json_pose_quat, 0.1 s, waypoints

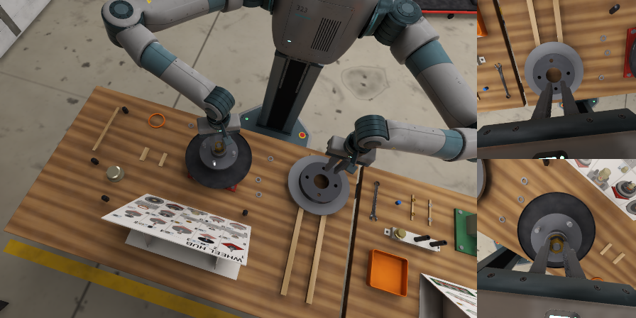R 528 -199 168, 0 -1 -100, 46 -89 0, 29. L 504 199 203, 0 0 -100, 0 -100 0, 20. Base. Camera 932 -59 1044, -39 -6 -92, -29 95 6
{"right": {"position": [0.528, -0.199, 0.168], "rotation": [0.002, 0.972, 0.234, -0.003], "gripper": 0.029}, "left": {"position": [0.504, 0.199, 0.203], "rotation": [0.001, -1.000, -0.001, 0.000], "gripper": 0.020}, "base": [0.000, 0.000, 0.000]}

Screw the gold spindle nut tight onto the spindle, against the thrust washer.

{"right": {"rotation": [0.001, 1.000, 0.002, -0.004], "gripper": 0.000}, "left": {"position": [0.504, 0.198, 0.203], "rotation": [0.005, -1.000, -0.003, -0.001]}}
